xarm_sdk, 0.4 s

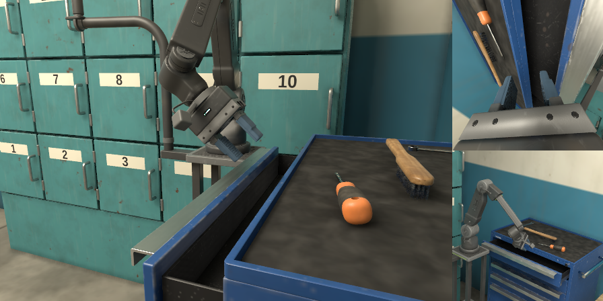R 326 157 1007, -4 73 -68, 8 -68 -73, 44. Camera 880 334 1134, -91 -35 -23, -36 93 0
arm.set_servo_cartesian([325.7, 156.9, 1007.4, -133.0, -1.8, 4.9])
arm.set_gripper_position(397)

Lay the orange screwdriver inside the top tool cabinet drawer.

arm.set_servo_cartesian([339.6, 220.9, 1025.4, -150.2, -1.7, 7.0])
